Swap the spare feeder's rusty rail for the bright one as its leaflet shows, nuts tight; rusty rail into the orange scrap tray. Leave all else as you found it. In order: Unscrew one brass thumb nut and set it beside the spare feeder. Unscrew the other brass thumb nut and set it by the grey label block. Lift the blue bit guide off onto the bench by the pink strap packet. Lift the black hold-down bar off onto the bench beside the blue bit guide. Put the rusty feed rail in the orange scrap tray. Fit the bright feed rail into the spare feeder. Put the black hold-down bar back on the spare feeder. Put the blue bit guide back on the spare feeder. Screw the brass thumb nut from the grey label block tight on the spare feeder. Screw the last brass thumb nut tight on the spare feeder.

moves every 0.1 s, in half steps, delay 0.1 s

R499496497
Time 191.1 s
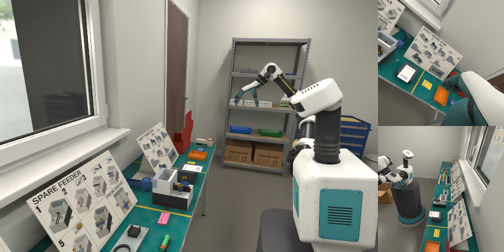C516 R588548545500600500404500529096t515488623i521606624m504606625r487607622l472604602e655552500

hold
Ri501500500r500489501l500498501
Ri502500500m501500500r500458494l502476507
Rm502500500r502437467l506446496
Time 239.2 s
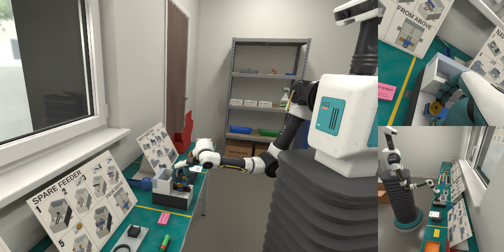C516 R499634471500600499418500557034t515522625i524571625m507571625r491540566l479539560e598600459

R500506496503604499500
R499506497501604498500
R498502499501604498500
R499498497501602498500
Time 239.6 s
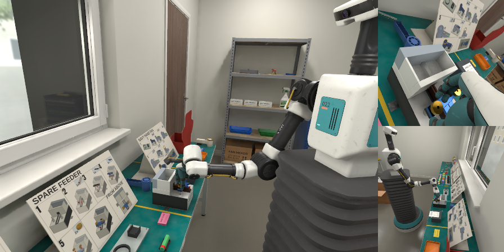C516 R498636471499600499481501598034t515522625i524571625m507571625r491540566l479539560e584595447

R502496497501574498500
R503494499502532497500
hold
R504494498500500500500
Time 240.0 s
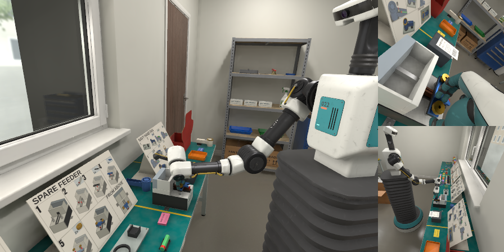C516 R498637471500600500532500595034t515522625i524571625m507571625r491540566l479539560e571587445

hold
hold
hold
hold
hold
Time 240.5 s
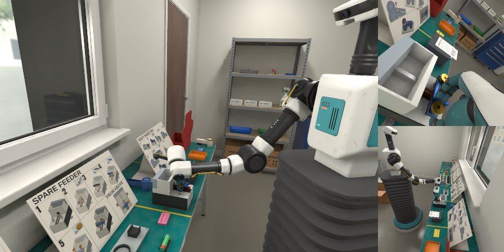C516 R498636471500600500532500595034t515522625i524571625m507571625r491540566l479539560e571587445

R501498498
hold
hold
Rt500503499i500499500m500498500
Rt500513499i500489500m500489500
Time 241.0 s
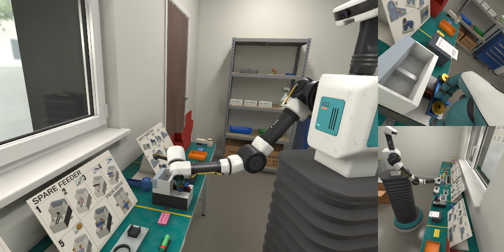C516 R498637471500600500532500595034t515523625i524571625m507571625r491540566l479539560e570587445

Rt500512500m500489500
Rt500504500i500494500m500496500
Rt501505498i499499499m499498498r500500499l500500499
Rt502516494i499495497m499493496r500500497l500500497
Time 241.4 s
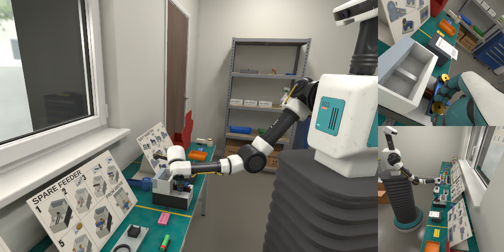C516 R498636471500600500532500595020t515530625i524564626m507565626r491540566l479539560e570587445

Rl501500497
R503496499500482500500t501516495i499492498m500492497r500500497l501501497
R503494499500454500500r500500497l501501497
R503494499500426500500
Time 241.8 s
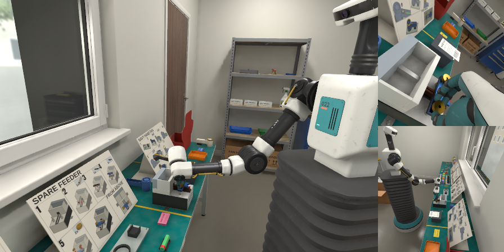C516 R498637471500600500523500597017t515532624i524564625m506564625r491540563l479539556e572588445

R503496499500408500500r499500497l500500498
R503496499502398501500t501516495m500492497r499500497l500500498
R503496499502396501500l500500498
R503494499500396500500t501519494i499491498m500491497r500501498l500501498
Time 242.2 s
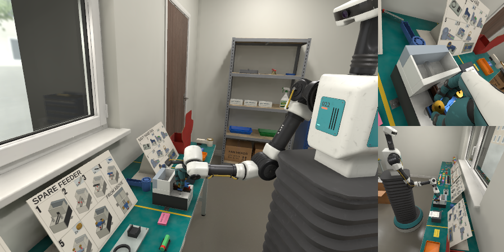C516 R498637471500600500456500590017t515532624i524564625m506564625r490540559l479540553e587597448

R502494501500394500500t501521492i499490497m500490496r500501498
R500496500499394502500t501523491i498489496m500489495l500501499
R500496500499394502500r500501499l500501499
R500494500497396501500m499489496
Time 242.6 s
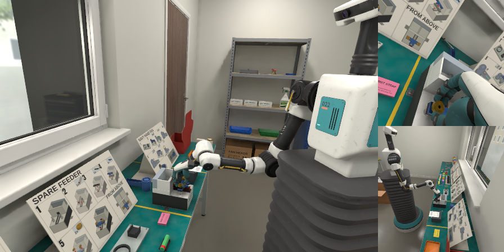C516 R499637471500600501406500533017t515532624i524563625m506563625r490541557l478541551e600600462

R500494500498398499500r500502499
R498496499498398499500
R498496499498400499500
R498496499498400499500
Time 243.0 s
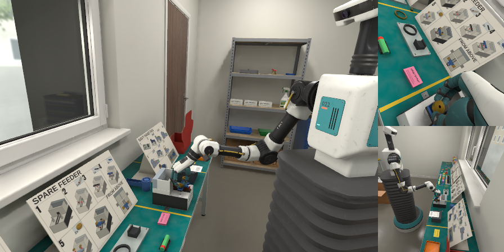C516 R499636471500600501405500468016t515533624i523564625m505564625r490542556l478542551e600595482

R498494499498400499500
R498494499498398499500
R498494499499396497500
R498494499498394496500
